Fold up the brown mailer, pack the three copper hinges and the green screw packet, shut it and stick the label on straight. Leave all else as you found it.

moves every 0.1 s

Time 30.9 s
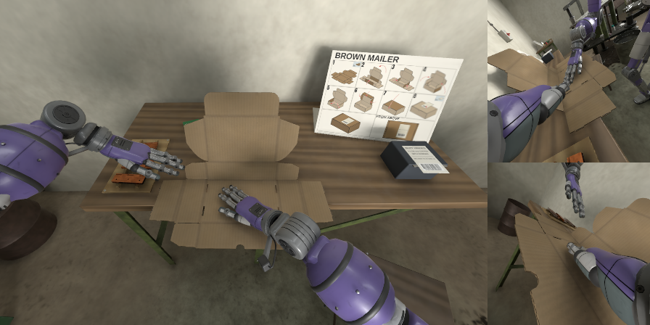C548 R500635314482596521435473571029t555604574i527643598m504653602r482645598e579600236 L430608335503600501400503493029t556397574i527358600m504347602r482355598e396564264 E500548

hold
Ri500499501r500500499
Rr500500498
Li500498497
Rm501480516r501500498 Lt512509505i499503503m500503503
Rr501501497 Lt523535522i497515514m500512511r501506506
Ri500499500r500502496 Lt512564539i495526519m500526518r503516513
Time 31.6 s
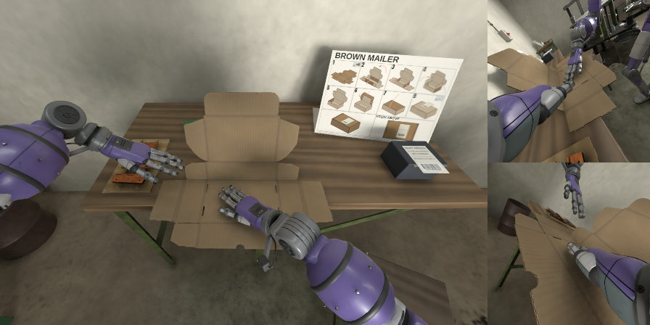C548 R500634314482596521435473571029t555604574i527643597m504653602r482644599e579600236 L430608335503600501400503493034t568408581i525365607m504351607r483357599e396564264 E500548

Rm501479517r500503495 Lt475585544i496527517m500536518r504524517
Rm501480517r500503494 Lt445580528i498519510m500531511r503524515
Ri500500501r500504493 Lt452552510m500519505r502517509
Ri501500500r500504492 Lt470526498m500509501r501514506
Ri500499502m501480518r499504494 Lt488511497
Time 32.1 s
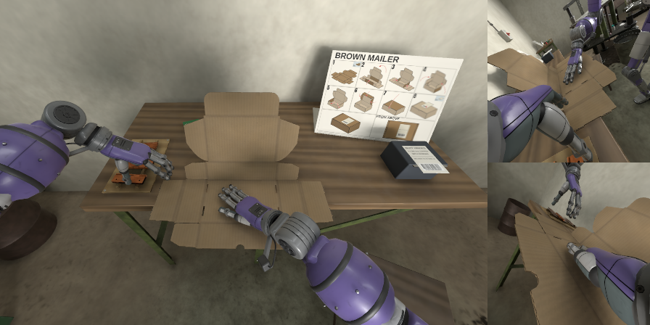C548 R500635314482596520435473571030t555604574i527644596m504654601r482648594e579600236 L430608335503600501400503493096t523508625i522394624m504392625r487389620e396564264 E500548

R502509498m501478519r500499501 L504500500t492498500i499504501m500505500r500508501
R498500501r500496505 L521501497500501501500t496492501i499509501m500506500r500510500
R495490504m501478519r500496506 L538502493m500506500r500505500
R496483503m501481516 L546503492499502502500i500505500m500505500r500505500
R501481497495498497500i500501499m501485512 L548502492i500501500m500501500r500504500
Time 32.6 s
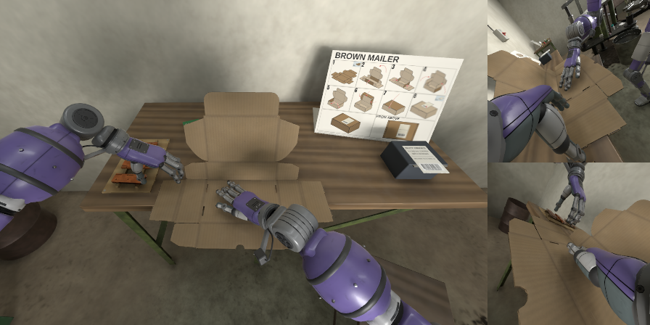C548 R498630315484597518435476572023t555604574i527643598m504641614r482646597e577600240 L443609332501600500400501495085t515502625i521403625m504401625r487400621e398567265 E500548

R515487479496493497500m501490507e525488501 L548501492500502501500t500494501i500504501m500502501r500503500
R527493462497489497500m500496502e544480488 L547503491500502501500t500500499i500501500m500503500
R532496453498487497500m500514490 L548505493t500497500i500503500m500502500
R532496451498486498500m499518486 L548507495500501500500t500493501i500504501m500503500
R531497453498486498500m499515487 L546509496500502500500t500502500i500498500m500501500
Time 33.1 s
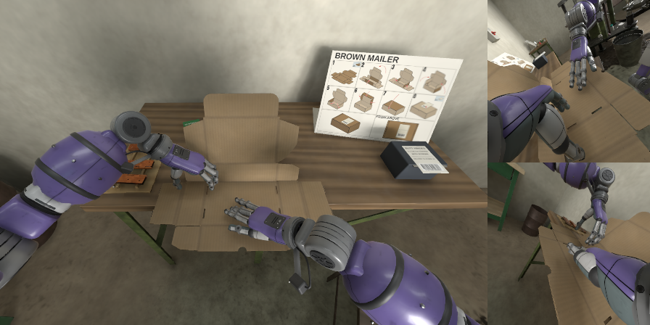C548 R511625297486598512422482559025t556604574i527644597m505644612r482645598e597590234 L469611329500600500400500497077t515498625i521407626m505404625r487403621e407573270 E500548

R530497455498486498500 L544510496500502500500
R530498455498485498500m500505494 L544511497500502500500
R529500458498485498500 L538512497
R525508462498487499500 L527517498
R519517469499490500500m500501499 L515521499t500501500
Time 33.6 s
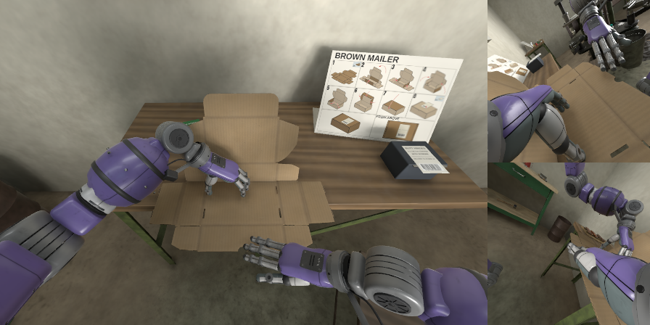C548 R526626274487599506409485538029t555604574i527644597m504653602r482645598e617567227 L489617327499600500400499500082t515502624i521404625m505404625r487403621e419578275 E500548

R513525477499493500500 L507520499
R508529488499495500500 L502515500
R503529499 L498516500
R500526508 L497519499m499496501
R499516518 L497520499m498495502
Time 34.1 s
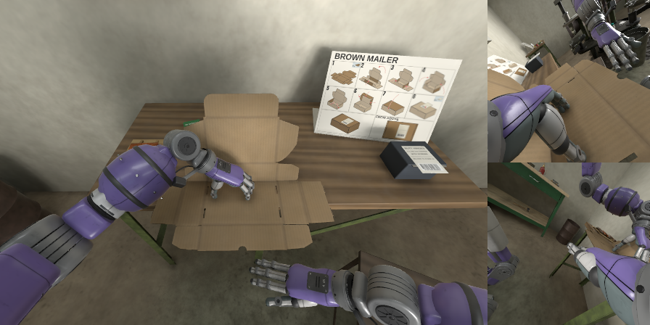C548 R530639270486599504406485531029t555604574i527644597m504653602r482645598e618566227 L492621328501600501400501500083t515504624i521404626m505408624r487403621e421580275 E500548

R499503525 Lt500498500m498494502
R499491524 Li501500500m498493502
R499482518 Li501499500m497492502
R499473514r499498502 L496520499499500502500t499497501m497491502
R499467514r497498502 Lt499496501m497490502
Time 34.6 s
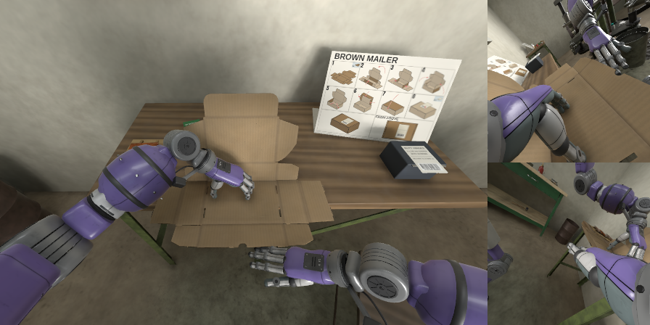C548 R529634278486599504406486530029t555604574i527644597m504653602r487642601e617567233 L492621328501600502400501500083t515504624i521404625m504408624r487403621e421580275 E500548

R499466517r496499500 Lt500496501
R500469521r495502497 Lm497489502
R500474528r494503496 Lt500496501m497488502
R500482533r494505494 Lt500496501m497487502
R500491537r494506493 Lt500495501
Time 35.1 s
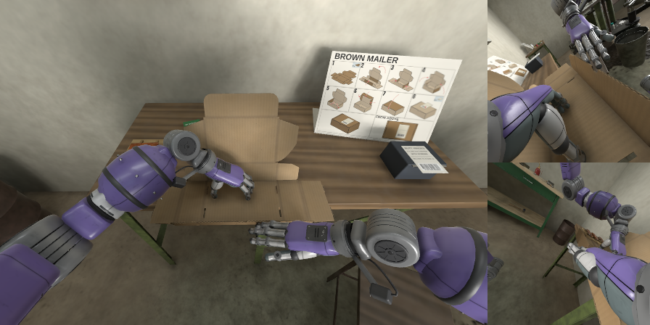C548 R529621289487599504406486530029t555604574i527644597m504653602r484640603e618565239 L492621328501600502400501501083t515503624i521403625m504407624r487403621e421580275 E500548

R500500538r494507492 Lm497486502
R501510537r492507491 Lm497485502
R501516532r492506492
R501512520r492504495 Lm497484502
Rr492504494 Lm497484501
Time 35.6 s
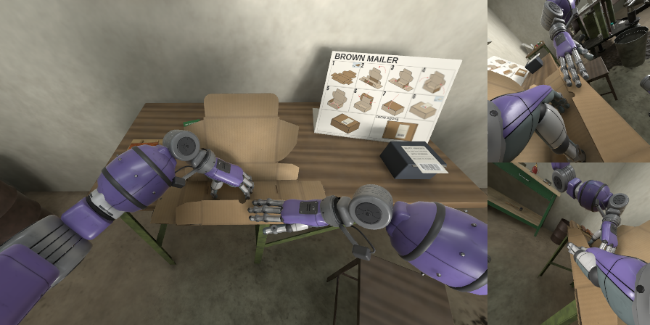C548 R529624303486599504406485529029t555604574i527644597m504653602r484650591e612571246 L491621328501600502400501501082t515502625i522404625m504407625r487403621e421580275 E500548

Li499501500m497483501
R501502505r491500500
Rr492498502
Rr492497504 Lm496482500
Rr492496504
Rr491496505 Lm496481500
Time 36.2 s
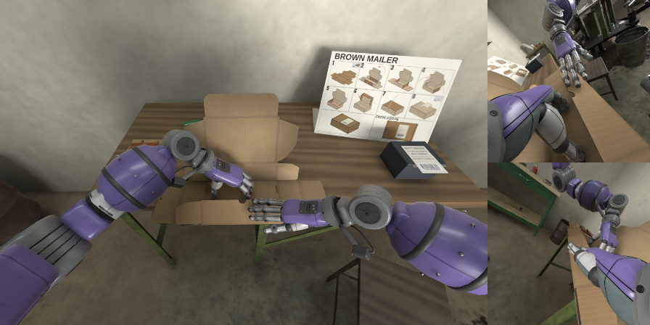C548 R529624303485599505406484529029t555604574i527644597m504653602r483651590e612571246 L491621328501600502400501501081t515502625i521404625m504406625r487403621e421580275 E500548

Rr491495505 Lt500497500
Rr491494506
Rr492494507 Lm496481500
Rr492494507 Lm496481499
Rr492493508 Lm496480499
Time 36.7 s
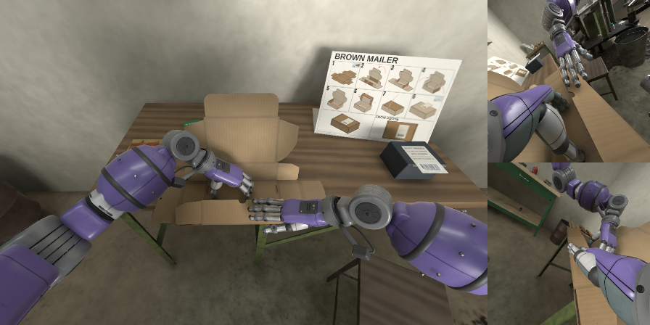C548 R529624303485599506406484529029t555604574i527644597m504653602r482649592e612571246 L491621328501600502400501501083t515502624i521404625m503404625r487403621e421580275 E500548

Rr492492509
Rr492491509 Lm498487500
Rr492491510 Lt499497501m500493500
R503502501r492490510 Lt500494501i500502500m503504500
R503494489r492490510 Lt500488502i500505501m503510501
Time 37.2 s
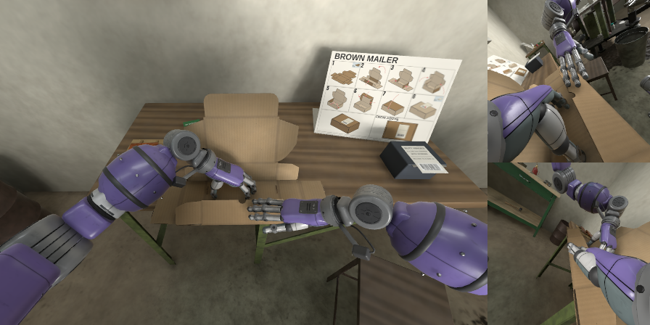C548 R529624303485599506406484529029t555604574i527644597m504653602r481647594e612571246 L492621328501600501400501500091t515503624i521405625m502389625r487403621e421580275 E500548

R502488476r493489511 Lt500482501i500508501m502511501
R501491469r496492508 Lt500479501i500509501m501510501
R501497467r500495505 Lt500476501i500511501m501510501
R501502473r501496504
R503505478499501501500r502497503 Lt500479501i499510501m500507501
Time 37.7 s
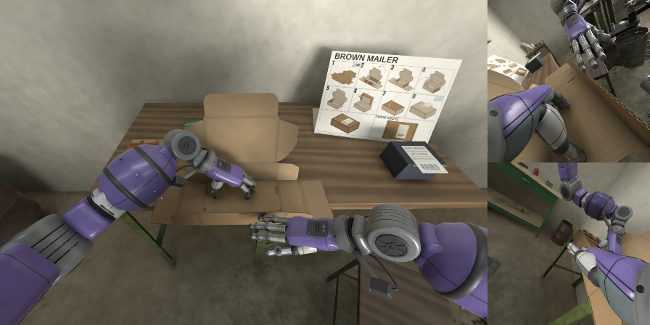C548 R529620288486599505406485531029t555604574i527644597m504653602r476636606e618564238 L492621328501600501400501500087t516502624i521406625m504396625r487403621e421580275 E500548

R507508479501500506500r505507494 Lt500481501i499509501
R511510480503500509500r506508493 Lt500485501i499507501m500505501
R509507488502500507500r504507493 Lt499488501i500506501
Rr502504496 Lt499492501i500504501m500504501
Lt499495501i500502501m500503501
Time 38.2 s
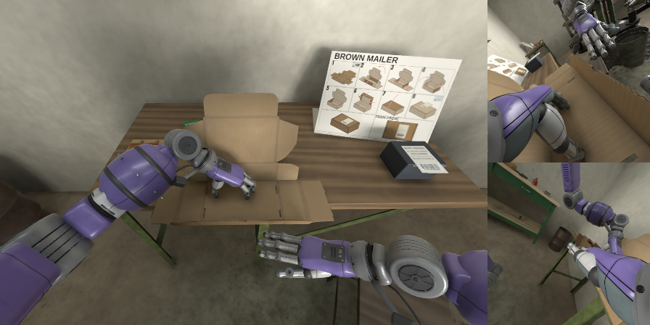C548 R533623280476597508408475530029t555604574i527644597m504653602r482644599e623555232 L492621328500600501400500500083t516499625i521406626m504397625r487403621e421580275 E500548

Lt499496501m500502501
Lt499495500i500502500
Lt499491500i500504500m500504500
R500501503 Lt500485501i500507501m500506501
Lt500487501i500506501m500505501
R500502503 Lt499491501i500504501m500504501
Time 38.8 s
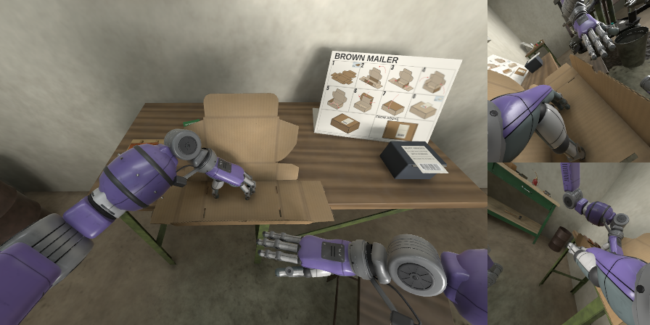C548 R533623280476597507408475530029t555604574i527644597m504653602r482645598e623555232 L492621328500600501400500500082t516499625i521406626m504397625r487403621e421580275 E500548

Lt499494501i500503501m500503501
hold
Rr500502498 Li500503500
Rt504497501i500498502 Lt499493500
Rt520478513i498489511m500493507r500499501
Rt521449532i496481517m500479516r502489511
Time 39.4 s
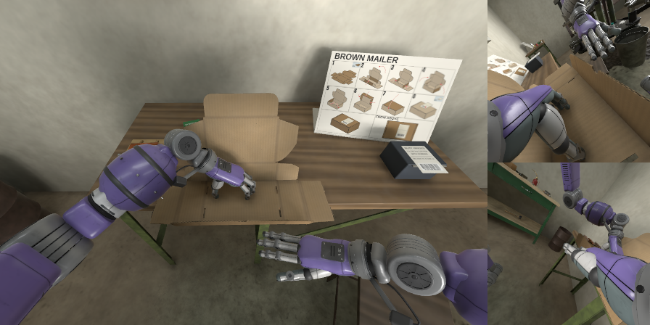C548 R533623280476597507408475530036t569592582i526637604m504649607r483644600e623555232 L492621328500600501400500500083t516500624i521406626m504397625r487403621e421580275 E500548

Rt496423544i495473520m500467518r503479517
Rt451411537i496474516m500465514r504469518
Rt445437520i498482510m500475508r503474512
Rt459464502
Rt482483497m500495501
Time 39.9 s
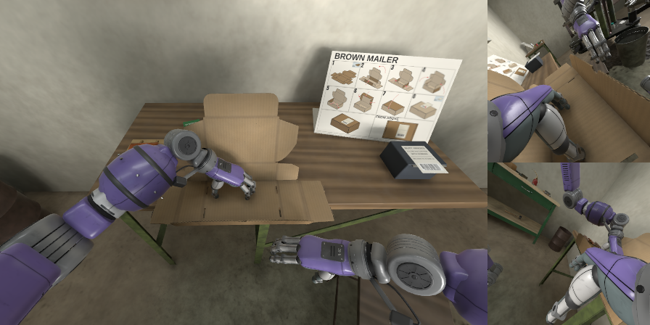C548 R533623280476597507408475530096t521494625i521606624m504607626r487608622e623555232 L492621328500600501400500500083t516500624i521406625m504397625r487403621e421580275 E500548

Rt492491497r500498500
Rt496496499 Lt499495501i500502501
Lt499496501
Lt499498501i500500501m500502501
hold
Lt499496501i500501500
Lt499491501i500504500m500504501
Lt500485500i500508500m500506500
Lt500482500i499509500
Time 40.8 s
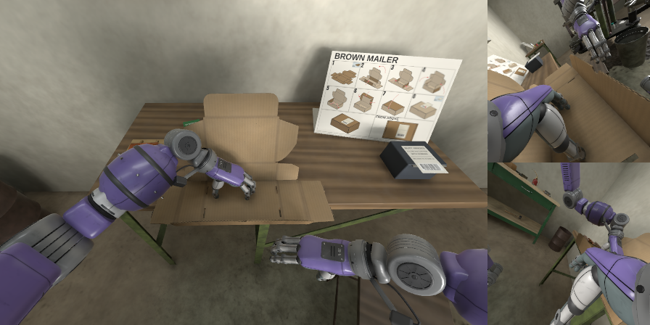C548 R533623280476597507408475530096t515488623i521606624m504606625r487607621e623555232 L492621328500600501400500500082t516499625i521407626m504398625r487403621e421580275 E500548

Lt500483501i499508501m500506501
Lt500486501i500507501m500504501
Lt499490501i500505501
Lt499492501i500504501m500503501
Lt499493501
Li500503500
Lt499490500i500505500
Lt500487501i500506501m500504501
Lt499488501
Lt499491501i500504501m500503501
hold
Lt499488500i500506500m500504500
hold
Lm500504501
Lt499491501i500504501m500503501
Lt499494501i500503501m500502501
Lt499497501i500502501
Lt499498500i500501500m500501501
hold
Lt499495500i500502500m500502500
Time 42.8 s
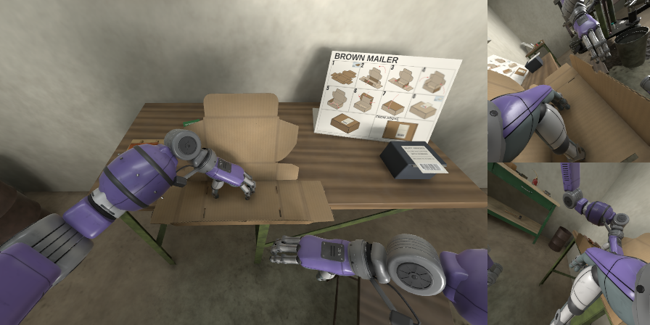C548 R533623280476597507408475530096t515488623i521606624m504606625r487607621e623555232 L492621328500600501400500500082t516500624i521406625m504398625r487403621e421580275 E500548

Lt499497501i500501501
Lt499498501m500501501
Lt499499501i499500500
Lt499499500
Lt499495500i500502500m500502500
Lt499492501i500503501m500502501
Lt499494501i500502501
Lt499497501i500501500m500501501
Lt499496500
Lt499493500i500503500m500502500
Lt499492501
Lt499494501m500502501
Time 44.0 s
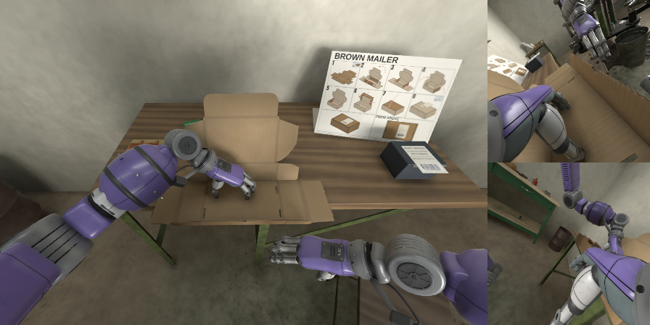C548 R533623280476597507408475530096t515488623i521606624m504606625r487607621e623555232 L492621328500600501400500500082t516499625i521406626m504398625r487403621e421580275 E500548

Lt499497501i500501501m500501501
Li500501500
Lt499498500
Lt499495500i500502500m500502500
hold
Lt499497501i500501501m500501501
Lt499498501
Lt499499500i499500500m500501501
hold
R501500502t500506501i500495501m500498500r500498500 Lt499494500i500503500m500502500
R517500505499495496500t500512501i500488501m500492500r500492500 Lt499495501i500502501m500501501
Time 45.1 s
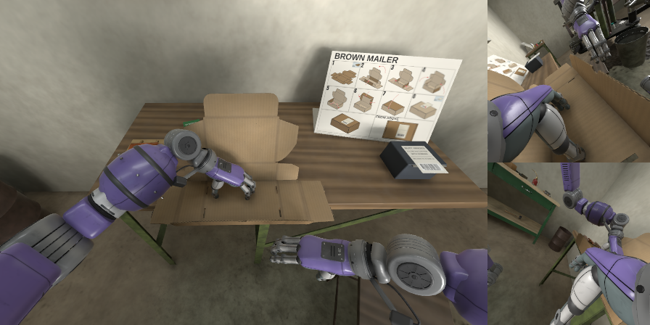C548 R533623280476597507408475530096t515489623i521605624m504606625r487606621e623555232 L492621328500600501400500500082t516500624i521406625m504399625r487403621e421580275 E500548

R538499510499489491500t500515501i500484501m500488500r500487500 Lt499497501i500501501
R543495516498486489500t500513500i500487500m500488500r500488500 Lt499498501i499500500
R534492519498485489500t500511500i500489500m500488500r500488500 Lt499499500
R528491521498484489500t500506500i500494500m500488500r500490500 Lt499496500i500501500
R525491522498485489500t500505500m500499500
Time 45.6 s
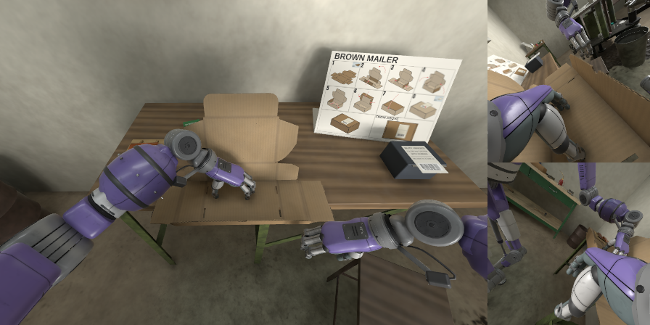C548 R551620287493600502400493507062t515509624i521584625m504587625r487587621e624549237 L492621328500600501400500500082t516500625i521407626m504399625r487403621e421580275 E500548

R515495527498490492500t500514499i500493500m500499500 Lt499497500
R505499534t499500500i500499500 Lt499498501i499500500
R498500537t500497500m500496500r500499500 Lt499499501m500501501
R497498537 Lt499500501i500499500m500500501
R492495535
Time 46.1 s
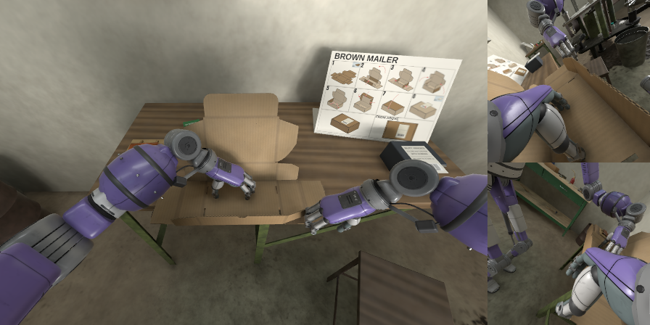C548 R555618303500600500400500498057t515511624i521582625m504584625r488583621e618559247 L492621328500600501400500500082t516500625i521407626m504399625r487403621e421580275 E500548

R485493534 Lt499498500i499500500m500501501
R477493530 Lt499494500i500502500
R471494524 Lt499491501i500504501m500503501
R466496518 Lt499493501i500503501m500502501
R463498512 Lt499495501i500502501
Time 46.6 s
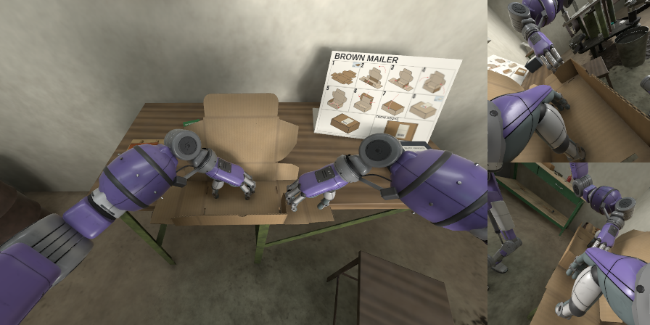C548 R542615316500600500400500498057t515511624i521583625m505583625r487583621e608567261 L492621328500600501400500500082t516499625i521407626m504399625r487403621e421580275 E500548

R463501504m499500500 Li500502500
R467503495 Lt499492500i500504500
R471506486e494506502 Lt499489500i500505500m500503500
R474507481 Lt499490501m500503501
R482506485 Lt499493501i500503501m500502501
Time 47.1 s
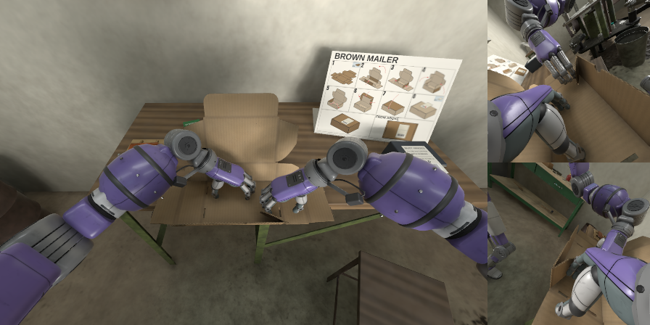C548 R526616312501600500400501498057t515511624i521582625m504583625r487583621e602572265 L492621328500600501400500500082t516499625i521406625m504398625r487403621e421580275 E500548

R492503494i501501500 Lt499496501i500502501
Ri501502500 Lt499498500i500501500m500501501
R500501502
Lt499496500
Lt499497501
R501501502 Lt499499501i500500501
R509497510i500501501 Lt499500500i500499500
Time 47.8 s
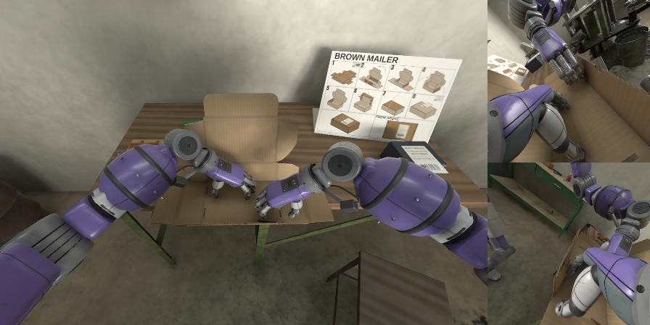C548 R524616310500600500400500498058t515511624i521583625m504583625r487583621e601573264 L492621328500600501400500500082t516500625i521406626m504399625r487403621e421580275 E500548

R519492520500499500500 Lm500500501
R527488522 Lt499497500i500501500m500501500
R530486517i500499500 Lm500501501
R531485510 Lt499498501i499500501
R531485507i500499499 Lt499499501
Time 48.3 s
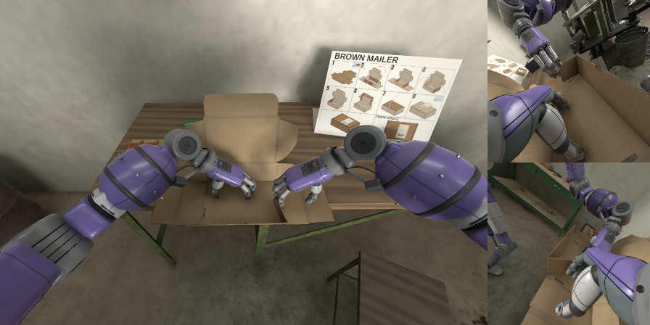C548 R537610318500600500400500497058t515511624i521583626m504583625r487583621e606567264 L492621328500600501400500500082t516500625i521406626m504399625r487403621e421580275 E500548

R532486511500502506500 Lt499500500i500499500m500500501
R533486520500505513500 Lt499498500i500500499m500501500
R533489530500508516500 Lt499493501i500503500m500502501
R531492538500509516500 Lt499492501i500504501m500503501
R527496544501509515500 Lt499494501i500502501m500502501
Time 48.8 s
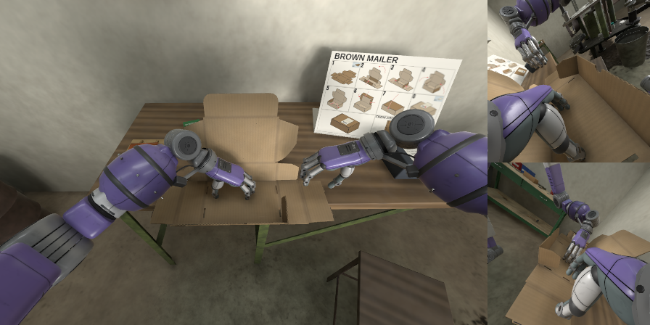C548 R553603329479598502402479507057t515511624i521583625m504583625r487583621e609564261 L492621328500600501400500500082t516499625i521407626m504399625r487403621e421580275 E500548

R522499547501508514500 Lt499496500
R513501547501507509500 Lt499495500
R504503547501507503500 Lt499494500
R497506539500505499500 Lt499496501
R494512528500503499500 Lt499497501i500501500m500501501
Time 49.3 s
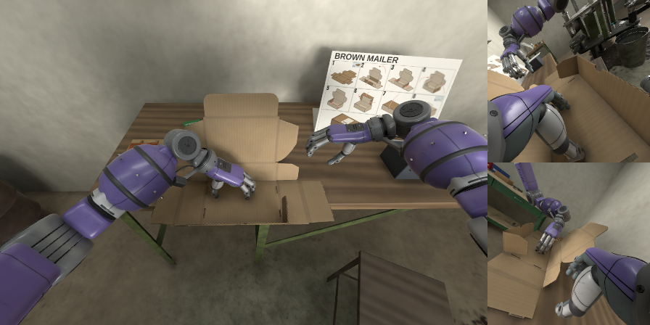C548 R559602352466594507408465518057t515511624i521583625m504583625r487583621e598565275 L492621328501600501400501500082t516499624i521406626m504398625r487403621e421580275 E500548

R490521516500501499500 Lt499499501i499500500
R486528507500499499500 Lt499498500
R483531497500497499500e491509501 Lt499496500i500501500
R482529488500495499500 Lt499494500i500503500m500502500
R489520478500495499500 Lt499495501i500502500
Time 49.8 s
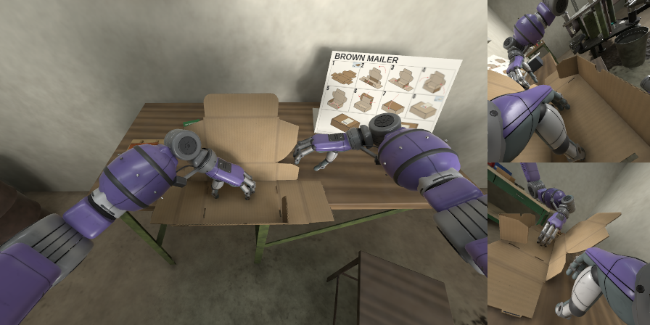C548 R552615353466594505407466515057t515511624i521583625m504583625r487583621e591569278 L492621328500600501400500500082t516500624i521406626m504398625r487403621e421580275 E500548

R497509470500495500500 Lt499497501i500501501m500501501
R500502466 Lt499498501
R496501466 Lt499499500i500499500
R488501470 Lt499497500i500501499
R481501473 Lt499493501i500503500m500502501
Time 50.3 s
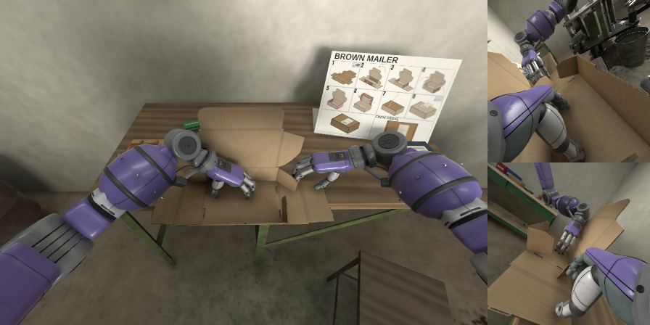C548 R548617336466594504407466511057t515511624i521583625m504583625r487583621e601573264 L492621328501600501400501500082t516500625i521406626m504399625r487403621e421580275 E500548

R475502479499501497500i500500501e510500485 Lt499493501m500502501
R472502484498504493500 Lt499495501i500502501
R472503490497507489500 Lt499497500i500501500m500501500
R473504494497508486500m501501500
R473504500497508487500i500500499
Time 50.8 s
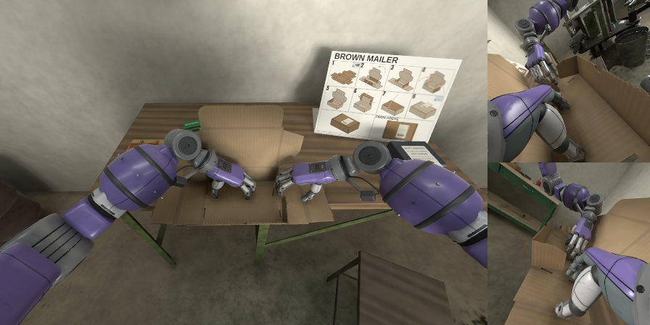C548 R536618327482598504404481520057t515511624i521583626m504582625r487583621e604572260 L492621328500600501400500500082t516500625i521406625m504399624r487403621e421580275 E500548

R472504505497508489500 Lt499498500i500500501m500501501
R471503514498505492500 Lt499499500
R472502521499502496500r500501500 Lt499500500i500499500m500500501
R481501517
R492501508 Lt499501501
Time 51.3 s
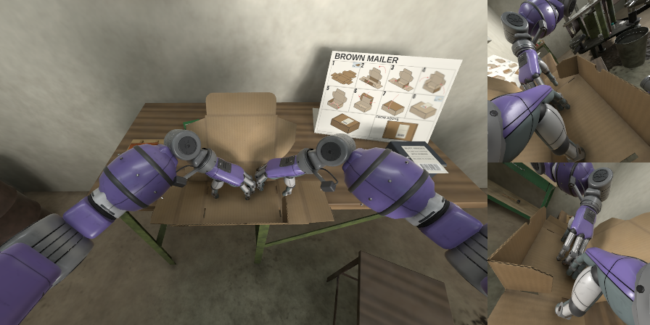C548 R523619332494600502404493528058t515511624i521583625m504583625r488583621e595574270 L492621328501600501400501500082t516500624i521406626m504398625r487403621e421580275 E500548

Rr500502500
Lt499501500
R500501502
Lt499499500i499500500m500501501
R501501501 Lt499500500i500499500m500500501
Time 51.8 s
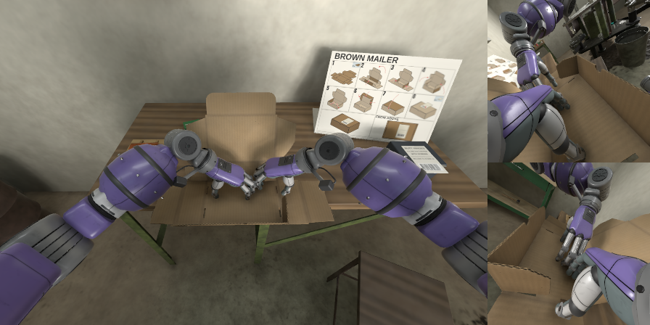C548 R522619333494600502404493528058t515511624i521583625m504583625r488584621e594574270 L492621328500600501400500500082t516500624i521406625m504399625r487403621e421580275 E500548

R512497493500500502500
R526492484501499504500
R533488485501496507500 Lt499501500
R531485494502493511500
R525482501502493512500r500499500
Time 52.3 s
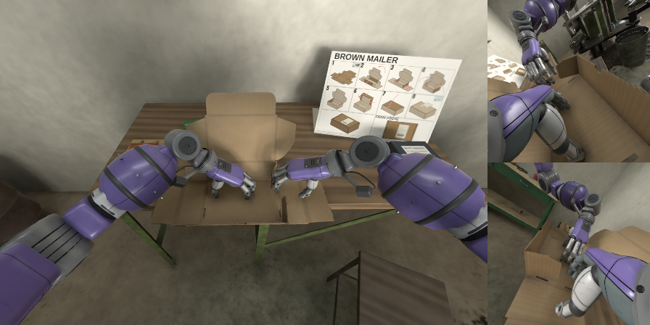C548 R535613327481598504404480521058t515511624i521583625m504583625r488584621e605571261 L492621328501600501400501500082t516500624i521406625m504399625r487403621e421580275 E500548

R516479504502494510500 L495519498t499501500
R504473503500498503500 L495507498t499502500i500498500
R492468502498503495500t500499500i500502500m500501500r500501500 L494492498t499504500i500497500m500502501r500499500
R482471500498506491500t500493500i500507500m500507500r500507500e501484515 L479487495t500505500i500497500m501504501r500498500
R475480498498508491500t500488500i500512500m500512500r500513500 L459489491500499500500t500498500i500502500m500501500r500502500
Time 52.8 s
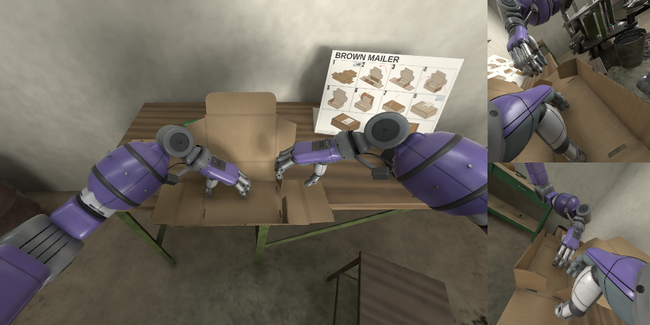C548 R533598327483599504404483524066t515507624i521588625m504588625r488588622e607565262 L486618326499600500400499500087t515504624i521403625m504400626r487402621e418579273 E500548

R464491498497510492500t500489500i500510500m500511500 L446497487t500490500i500509500m500505500r500508500e459489476
R454498499497511492500 L443500487t500488500i500512500m500510500r500512500
R452502500497512492500 L444500487499499500500t500490500i500510500m500512500r500511500
R456504500497512493500 L446499486t500496500i500505500m500512500r500505500
R467511500498509495500 L447500482500499500500t500497500m500505500r500503500
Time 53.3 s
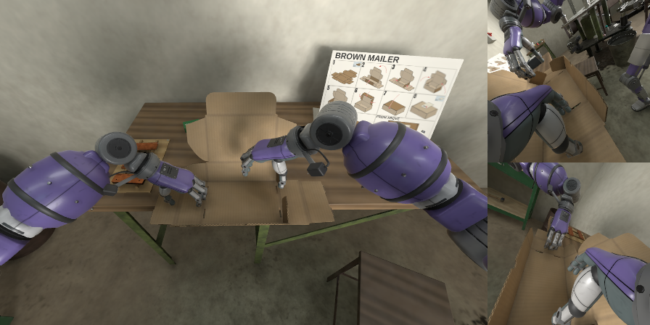C548 R511598326498600501410498543083t515498624i521595625m504596625r488596621e595567275 L457617318500600500400500498060t515491625i521416625m504415626r487415621e398572259 E500548

R479520501499506497500 L448500479t499500500m500500499
R492532503499504499500 L454501476t500493500i500505500m500501500
R498543504500503500500 L458501474t500499500i500501500m500501500
R500542506500502500500 L470501470t501493500i500504500m500504500
R499535509 L481501465t500502500i500498500m500502500
